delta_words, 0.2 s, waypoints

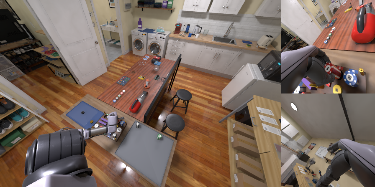R 263 570 -213, 76 47 45, 41 -88 24, 96, tips 15 -12 123, 26 105 124, 5 106 125, -16 106 122, -40 102 103. L -245 886 443, 0 100 0, 36 0 -93, 32, tips 15 -23 124, 23 -70 125, 5 -69 125, -12 -43 56, -28 -40 51. Base. Head 59 48. Camera 998, 0 75 67, 100 0 0

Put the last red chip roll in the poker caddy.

R right 0t500500500i500500500r500500500 L down 9 tipaway 0 close 15t501483496i499509498m500509497r500500500l500501501 B500500500 E499500
